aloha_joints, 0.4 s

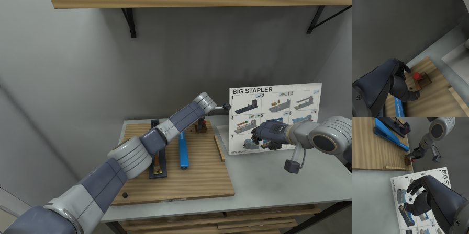R joints 73 93 -95 107 77 -42 -18, 519 -280 152, 32 -27 -91, 64 77 0, 29, tips 15 25 124, 24 69 126, 6 68 125, -10 41 66, -21 39 60. L joints -14 69 -49 34 16 -70 54, 689 -42 67, 0 0 -100, -99 -17 0, 41, tips 15 -8 125, 15 -85 125, 6 -44 74, -10 -40 66, -22 -39 59. Torso joints 561. Base. Camera 118 6 610, 75 8 -66, 10 -100 0
[-0.251, 1.212, -0.857, 0.602, 0.275, -1.220, 0.941, 0.43, 0.015, -0.008, 0.125, 0.015, -0.085, 0.125, 0.006, -0.044, 0.074, -0.010, -0.040, 0.066, -0.022, -0.039, 0.059, 1.269, 1.619, -1.660, 1.866, 1.351, -0.735, -0.311, 0.30, 0.015, 0.025, 0.124, 0.024, 0.069, 0.126, 0.006, 0.068, 0.125, -0.010, 0.041, 0.066, -0.021, 0.039, 0.060, 0.561, 0.000, 0.000, 0.000]

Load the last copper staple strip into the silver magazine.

[-0.259, 1.184, -0.859, 0.573, 0.261, -1.173, 0.955, 0.43, 0.015, -0.008, 0.125, 0.015, -0.085, 0.125, 0.006, -0.044, 0.075, -0.010, -0.040, 0.066, -0.021, -0.039, 0.059, 1.269, 1.619, -1.660, 1.866, 1.351, -0.735, -0.311, 0.30, 0.015, 0.024, 0.124, 0.024, 0.069, 0.126, 0.006, 0.068, 0.125, -0.010, 0.040, 0.066, -0.022, 0.039, 0.059, 0.561, 0.000, 0.000, 0.000]
